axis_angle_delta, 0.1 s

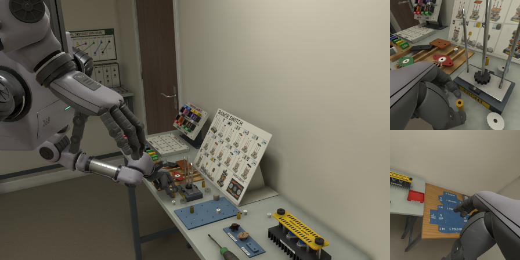R 325 -310 514, 0 0 -100, 100 0 0, 96, tips 15 -12 123, 26 105 124, 5 106 125, -16 106 122, -40 102 103. L 283 426 17, 42 -5 -91, 2 -100 6, 14, tips 15 -26 124, 22 -66 126, 5 -44 74, -11 -40 66, -27 -38 60. Base. Camera 554 -887 752, -12 94 -33, 99 11 -4

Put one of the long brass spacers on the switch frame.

left position: 0.1 0.0 -0.2; thumb: 0.0 0.0 0.0; index: 0.0 0.0 -0.1; middle: 0.0 0.0 0.0; ring: 0.0 0.0 0.0; little: 0.0 0.0 0.0
